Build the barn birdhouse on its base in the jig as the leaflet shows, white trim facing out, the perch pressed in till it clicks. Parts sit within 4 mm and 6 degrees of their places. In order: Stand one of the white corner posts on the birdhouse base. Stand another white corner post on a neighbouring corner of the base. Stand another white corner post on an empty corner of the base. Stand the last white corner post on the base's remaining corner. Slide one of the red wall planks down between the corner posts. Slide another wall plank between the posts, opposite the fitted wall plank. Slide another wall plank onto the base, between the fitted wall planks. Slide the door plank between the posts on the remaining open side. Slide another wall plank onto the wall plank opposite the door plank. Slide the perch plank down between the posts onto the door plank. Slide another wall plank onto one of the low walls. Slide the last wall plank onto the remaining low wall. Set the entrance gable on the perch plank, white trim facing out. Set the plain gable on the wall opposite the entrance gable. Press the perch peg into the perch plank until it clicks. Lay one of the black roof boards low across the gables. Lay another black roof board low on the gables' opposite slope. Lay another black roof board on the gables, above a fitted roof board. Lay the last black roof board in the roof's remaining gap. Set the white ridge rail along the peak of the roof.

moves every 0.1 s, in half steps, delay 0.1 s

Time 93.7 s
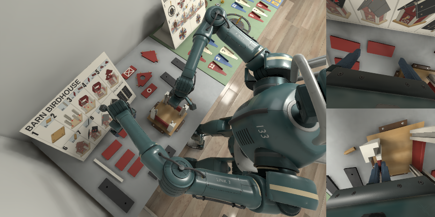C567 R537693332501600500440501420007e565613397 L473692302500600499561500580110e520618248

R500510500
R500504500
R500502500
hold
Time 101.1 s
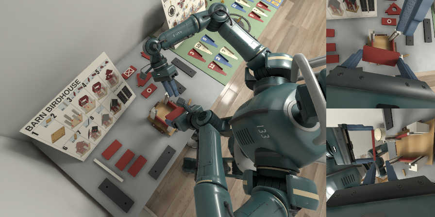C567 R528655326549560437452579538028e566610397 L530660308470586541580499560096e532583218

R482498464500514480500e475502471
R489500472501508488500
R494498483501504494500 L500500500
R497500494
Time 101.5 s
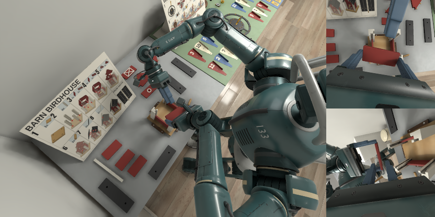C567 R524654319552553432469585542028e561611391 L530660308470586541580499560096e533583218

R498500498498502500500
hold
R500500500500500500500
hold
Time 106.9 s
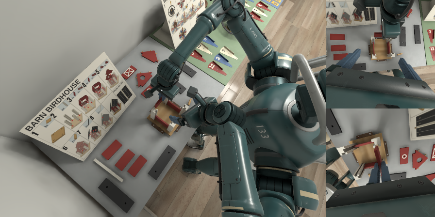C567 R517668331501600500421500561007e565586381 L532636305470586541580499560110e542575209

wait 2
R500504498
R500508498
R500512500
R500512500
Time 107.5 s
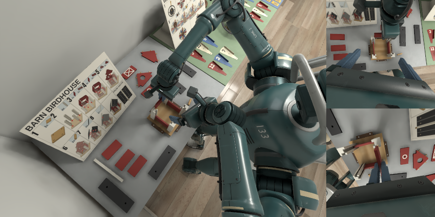C567 R517669330501600500421501561007e565587381 L532636305470586541580499560110e542575209

R500510500
R500512500
R502524498e495504495
R502538498e491510495
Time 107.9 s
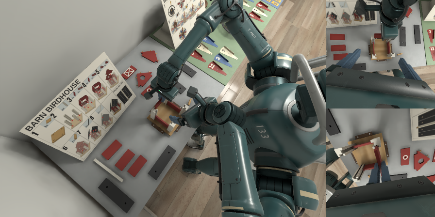C567 R517671330501600500421501561007e564588381 L532636305470586541580499560110e542575209

R500546500e488518497
R500548502e486522496
R500548500e486522496
R500548500e486522496
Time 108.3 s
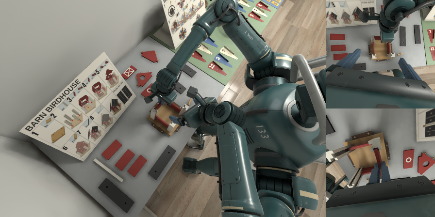C567 R517681330501600500421501561007e561591380 L532636305470586541580499560110e542575209

R500548500
R500546500e487534504
R500540500e489538509
R500532500
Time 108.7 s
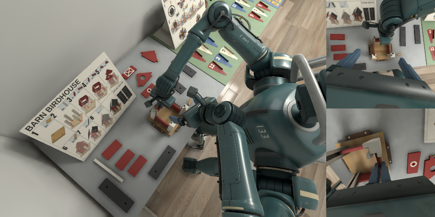C567 R518691330501600500421501561007e558597380 L532636305470586541580499560110e542575209

R500520500
R500510500
R500504500
R500502500
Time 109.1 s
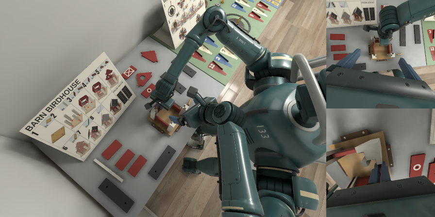C567 R518696330501600500421501561007e557601380 L532636305470586541580499560110e542575209

hold
hold
R500502500500500500513
hold
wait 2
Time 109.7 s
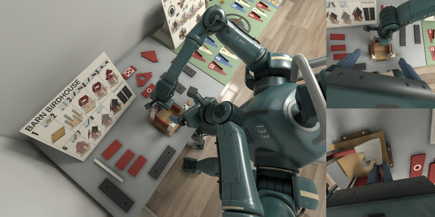C567 R518697330501600500421501561017e557601380 L532636305470586541580499560110e542575209

R500494500
R500486500
R500476500
R500468500
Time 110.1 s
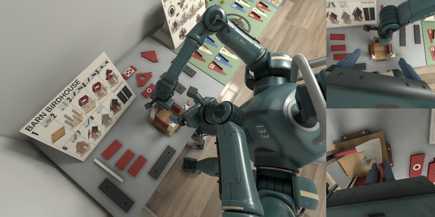C567 R517695330501600500421501561020e557601380 L532636305470586541580499560110e542575209

R500468500
R500474500
R500482500
R500488500
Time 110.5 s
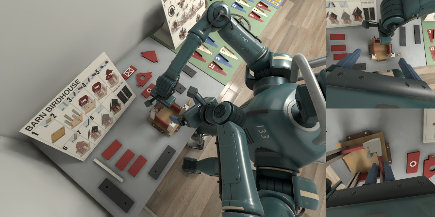C567 R517689330501600500421501561020e559598381 L532636305470586541580499560110e542575209

R500494500
hold
hold
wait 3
R487490510500508500540
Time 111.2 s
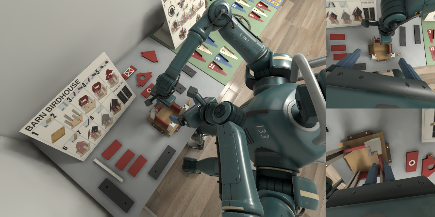C567 R517687330501600500421501561020e559597382 L532636305470586541580499560110e542575209

R473480525502520502540
R463476536503528504540
R460476543503532506540
R460478545501536506540
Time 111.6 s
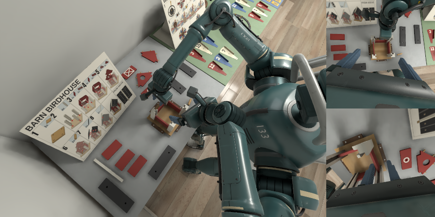C567 R512684335499600501429499571039e560596382 L532636305470586541580499560110e542575209

R464482546501536506540
R470488547503536506540
R472494547503536506540e508510517
R474498547501534508533e507514521
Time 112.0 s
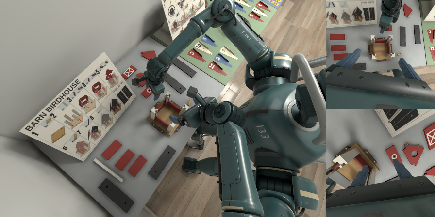C567 R504680345495600504451494587075e562595385 L532636305470586541580499560110e542575209

R476502549501534508500e508508517
R478502550501536508500e506512517
R478504550501536508500e507520521
R475504551499534508500
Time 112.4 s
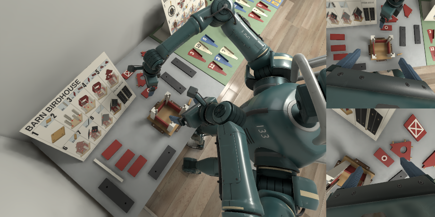C567 R499680356491599506477491597108e564598389 L532636305470586541580499560110e542575209

R473504553499534508500
R473506553499536508500
R471510551499536508500e497522508
R467516552499534508500e497532510
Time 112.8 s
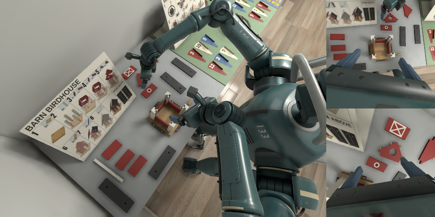C567 R493681367487599509504492600108e565601392 L532636305470586541580499560110e542575209

R463520554499534508500e494532503
R461522552499534510500
R458526547497534510500
R454528545497536510500
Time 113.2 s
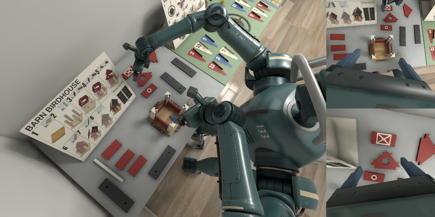C567 R485685379484598512531494595108e563608392 L532636305470586541580499560110e542575209

R453528540499534508500
R460524531499528508500
R467520520499522506500
R478512511500514504500
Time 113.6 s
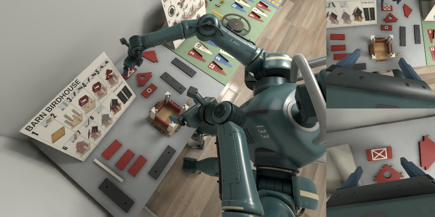C567 R476691388481597515554498584108e558616387 L532636305470586541580499560110e542575209

R487506504500508502500
hold
hold
R500500500
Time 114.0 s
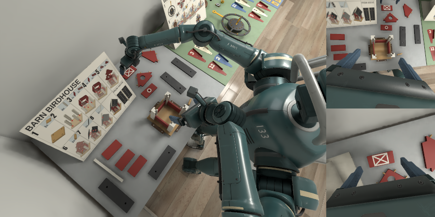C567 R472693390481597516561499580108e555619384 L532636305470586541580499560110e542575209

hold
hold
R498512502
R498524502
R496540501
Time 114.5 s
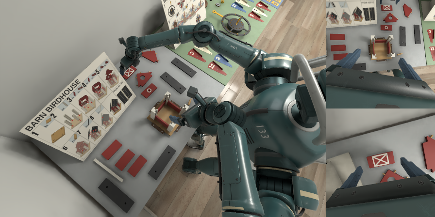C567 R472695390481597516560499580108e555620383 L533636305470586541580499560110e542575209

R494546503500500502500
R496542503
R496532501
R498522502
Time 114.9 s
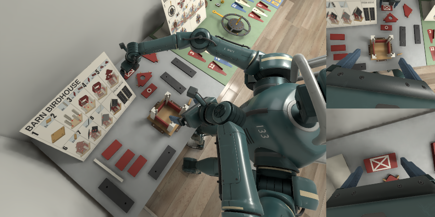C567 R471704391480597516560499580108e554626381 L532636305470586541580499560110e542575209

R498514502
R498508500
R500504500
hold
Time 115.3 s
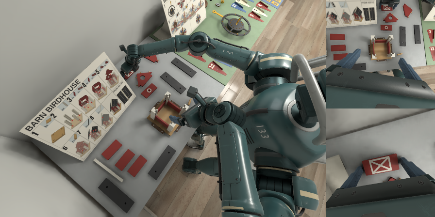C567 R471707391480597516560500580108e553629379 L532636305470586541580499560110e542575209

R500500500502500500460
R500500500500500500460
R500500500500500500460
R500500500500500500460
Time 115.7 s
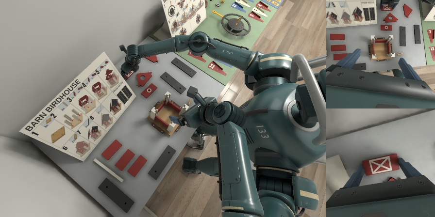C567 R471707391480597516560499580096e553629379 L532636305470586541580499560110e542575209

R500500500500500500490
R500500500500500500490
R500500500500500500490
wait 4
R500486500 L496506500501502490460
R502470498500498500500 L492512499500506480460
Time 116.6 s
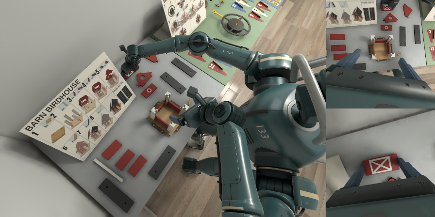C567 R471706391480597516560499580095e553629379 L532636305470586541580499560109e542575209

R511452493500494500500 L488518499501510474460
R522440485500490500500 L488520499502512470460
R540438467498480500500 L490520499502512466460
R559442451498472500500 L490520499502512466460
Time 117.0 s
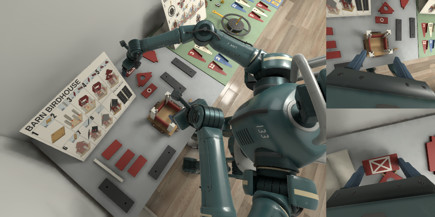C567 R474695388478596515555500584095e556620385 L530640304493590544582481554074e536584206

R564446437498468502500e550432549 L488520499502512468460
R564448427496466503500e548442538 L488520497504512468468
R560452421493466505500e542456532 L488520497504512466500
R557456416493468507500 L486518496504512464500
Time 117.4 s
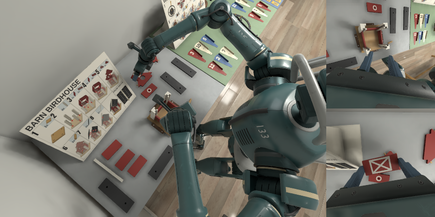C567 R488683373473596506533503594095e567606396 L527645303520587545579459545038e531595205

R555458414493468509500 L486518498506512467500
R557462412493468509500 L488518499506512467500
R558466410495468511500 L488516499506512467500
R557468412497468512500 L488516499506512467500
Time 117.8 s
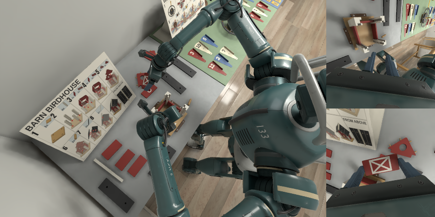C567 R501674354465594494509509599095e575599401 L525649303546576546569437536028e526606207

R560470411498468514500e514476500 L486518496506512467500
R558472410500468516500e509474495 L486516496506512467500
R558472410500468516500e503476490 L486514496508510467500
R556472410500470518500e496476483 L484514498508510467500
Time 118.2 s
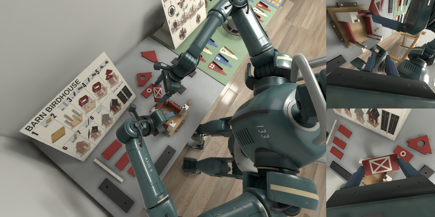C567 R514667335457589484483510598095e578594402 L522652302568559544553419526028e522616213

R556474408500470520500e489478476 L486512498508508471500
R556478410501472520500 L490508499505506478500
R550484424502478516500 L494506497504504486500
R542490441500482514500 L496504498503502492500
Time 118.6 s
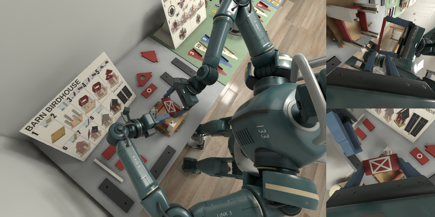C567 R526662315449582475461504592095e576589397 L519654302580542543537409519028e520624219

R529496461501488510500 L498502500500502496500
R517498480499494506500
R507500491
hold
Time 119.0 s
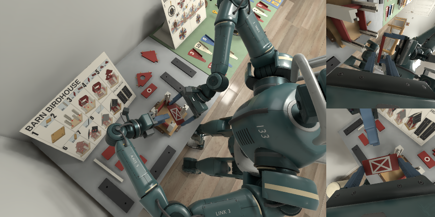C567 R532661308446579471454502589095e572587392 L519655301582539542535408518028e520626220

hold
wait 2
L509504505
L521508509
L531514514
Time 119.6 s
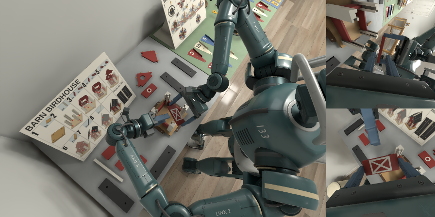C567 R532661308446579470454502589095e572588392 L519655302582540542535408518028e520626220

L534516516498500500500
L531514514
L521510511
L515508508
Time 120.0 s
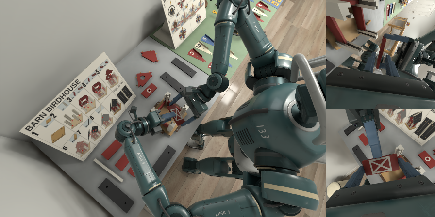C567 R532661308446579470454502589095e572588392 L526658305582540542535408519028e520627219

L513506506
L508504503
L504502502
hold
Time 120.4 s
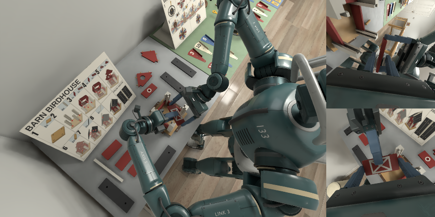C567 R532661308446579470454502589095e572588392 L529660306582540542535408519028e521628219

L500500500500500500472
L500500500
hold
hold
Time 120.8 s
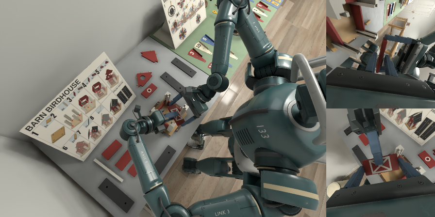C567 R532661308446579470454502589095e572588392 L529660307582540542535408519018e521628219

hold
hold
hold
hold
R500500500500500500514
